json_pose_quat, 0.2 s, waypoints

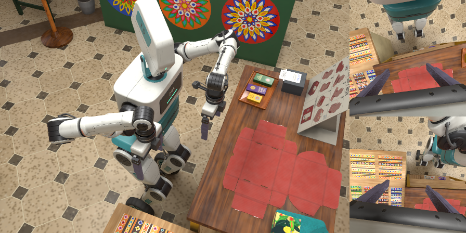R 249 -363 1189, 0 0 -100, 0 100 0, 128. L 367 -61 1123, 0 0 -100, 0 100 0, 128. Base. Camera 633 -861 2233, -30 54 -78, 89 46 -2
{"right": {"position": [0.249, -0.363, 1.189], "rotation": [0.001, 0.000, -1.000, 0.001], "gripper": 0.128}, "left": {"position": [0.367, -0.061, 1.123], "rotation": [0.000, 0.000, -1.000, 0.001], "gripper": 0.128}, "base": [0.000, 0.000, 0.000]}

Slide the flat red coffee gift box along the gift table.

{"right": {"position": [0.249, -0.363, 1.188], "rotation": [0.000, 0.000, -1.000, 0.000]}, "left": {"position": [0.367, -0.062, 1.123], "rotation": [0.000, 0.000, -1.000, 0.000]}, "base": [0.002, 0.000, 0.055]}
